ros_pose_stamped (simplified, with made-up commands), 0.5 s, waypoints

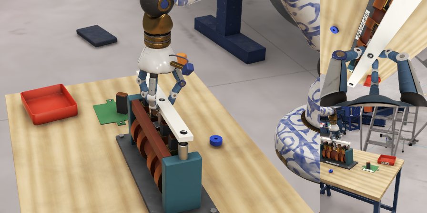R 583 45 216, 0 -1 -100, 100 0 0, 29, tips 0 -29 147, 13 13 142, -14 13 143. Camera 897 1100 832, -25 -83 -50, -95 30 -1
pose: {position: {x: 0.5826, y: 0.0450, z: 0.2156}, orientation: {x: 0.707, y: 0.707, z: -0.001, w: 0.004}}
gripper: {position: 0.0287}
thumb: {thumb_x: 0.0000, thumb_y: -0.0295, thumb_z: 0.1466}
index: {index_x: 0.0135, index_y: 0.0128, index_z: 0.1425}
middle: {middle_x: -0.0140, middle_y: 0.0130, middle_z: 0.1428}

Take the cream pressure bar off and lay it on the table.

pose: {position: {x: 0.5623, y: 0.0456, z: 0.2544}, orientation: {x: 0.707, y: 0.708, z: -0.002, w: 0.004}}
gripper: {position: 0.0142}
thumb: {thumb_x: 0.0000, thumb_y: -0.0075, thumb_z: 0.1373}
index: {index_x: 0.0038, index_y: 0.0006, index_z: 0.1356}
middle: {middle_x: -0.0030, middle_y: -0.0010, middle_z: 0.1348}
